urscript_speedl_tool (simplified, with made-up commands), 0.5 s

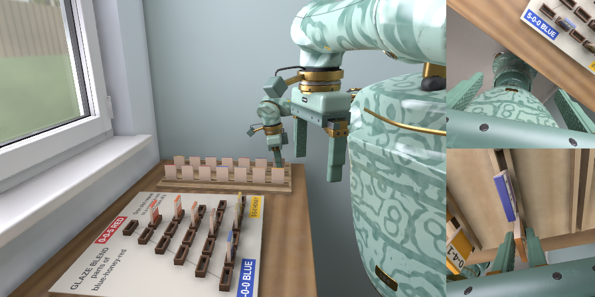R 186 414 1068, 16 99 -3, 19 0 98, 18. L 149 191 503, 0 100 0, -20 0 98, 110. Base. Camera 466, -1 31 95, 100 4 0

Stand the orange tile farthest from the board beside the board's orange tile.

right: speedl(in_tool([-0.004, 0.000, -0.031, 0.00, 0.00, 0.00]), a=5)
right: rq_move(254)
left: speedl(in_tool([0.000, 0.000, 0.000, 0.00, 0.00, 0.00]), a=5)
left: rq_move(0)
set_base([0.000, 0.000, 0.000])
